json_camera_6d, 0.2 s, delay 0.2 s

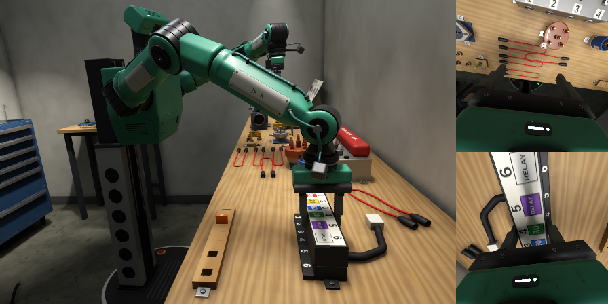R 198 147 646, 7 96 26, -99 3 15, 57. L 198 -250 1199, 7 96 26, -15 27 -95, 110. Base. Camera 377, -7 -96 -26
{"right": {"position": [0.198, 0.147, 0.646], "rotation": [-0.137, 0.264, -0.955, -0.988, 0.033, 0.151], "gripper": 0.057}, "left": {"position": [0.198, -0.250, 1.199], "rotation": [0.987, -0.025, -0.160, -0.148, 0.267, -0.952], "gripper": 0.110}, "base": [0.000, 0.000, 0.000]}

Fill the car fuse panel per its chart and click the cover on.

{"right": {"position": [0.197, 0.142, 0.645], "rotation": [-0.137, 0.265, -0.954, -0.989, 0.023, 0.148], "gripper": 0.090}, "left": {"position": [0.198, -0.250, 1.199], "rotation": [0.987, -0.026, -0.160, -0.148, 0.267, -0.952], "gripper": 0.110}, "base": [0.000, 0.000, 0.000]}
